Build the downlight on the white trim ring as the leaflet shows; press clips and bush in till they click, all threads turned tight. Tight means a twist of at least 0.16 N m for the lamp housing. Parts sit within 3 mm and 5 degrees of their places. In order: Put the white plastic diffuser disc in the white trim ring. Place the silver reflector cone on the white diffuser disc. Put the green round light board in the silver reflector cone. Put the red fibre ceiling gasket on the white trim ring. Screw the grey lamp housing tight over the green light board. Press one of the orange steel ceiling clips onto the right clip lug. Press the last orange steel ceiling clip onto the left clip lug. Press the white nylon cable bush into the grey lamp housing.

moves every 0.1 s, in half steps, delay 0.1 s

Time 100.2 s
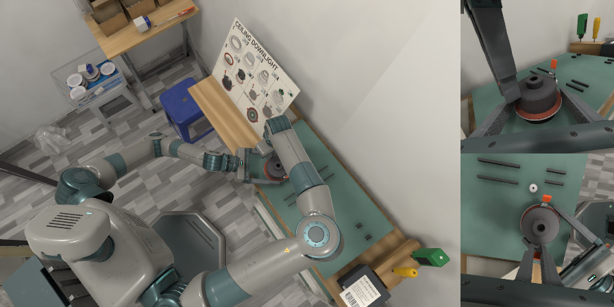C571 R525763341498600502416499446014e542678258 L533773329594533496496500400104e401788365

hold
hold
hold
hold
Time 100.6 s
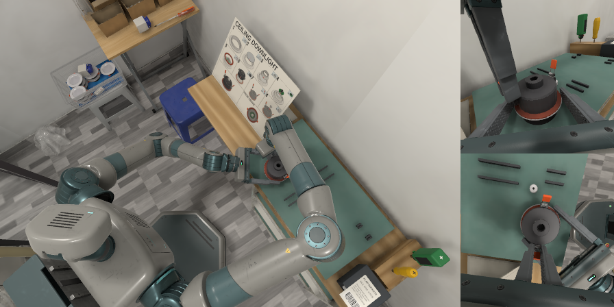C571 R525762340498600502416500446014e543677257 L533772329595532496495500400104e401788365

hold
R498494498498500498515
hold
hold
hold
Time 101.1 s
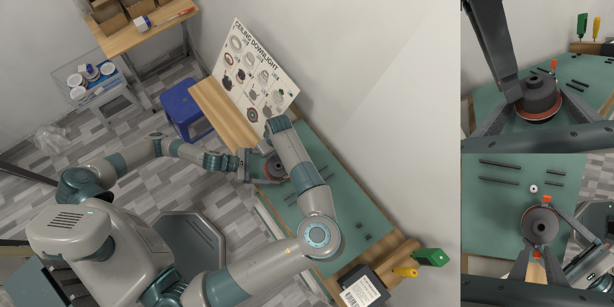C571 R525761340499600501416500446029e542677258 L533773329594533496496500400104e400788365

hold
hold
R498488498
R498468498
R500442498
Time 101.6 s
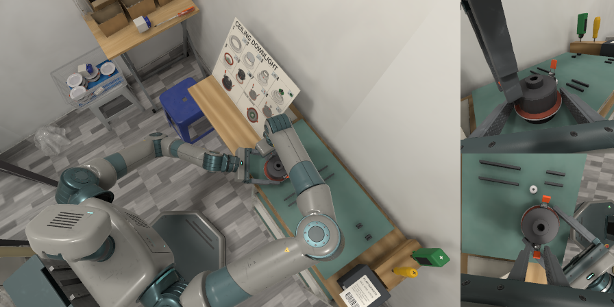C571 R525760340499600501416499446029e542676258 L533773329594533496496500400104e400788365

R505422493e490462487
R515420481500488498500
R526434471497468492500
R533456464494444487503
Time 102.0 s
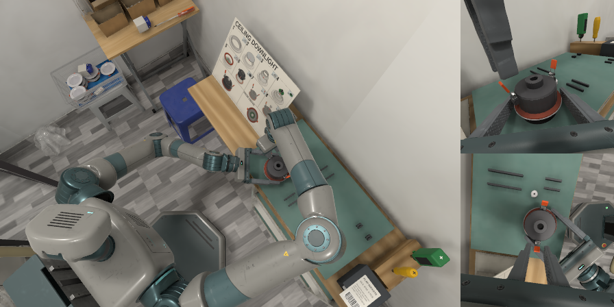C571 R526749339499600501418500443029e541670254 L533773329594533496496500400104e400788365

R535474466493422481500
R533482468490408477500
R531488469490402475500
R533490468490402475500
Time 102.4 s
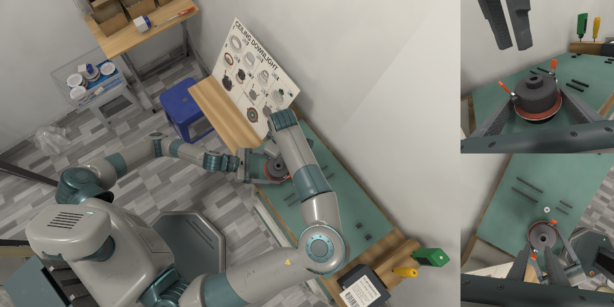C571 R533744333512599499459504409032e542668250 L533773329594533496496500400104e400788365

R535492468490400475500e512498464
R537494468494400475500e518500448
R538496470498400476500e525508429
R538498470506402477500e531520408
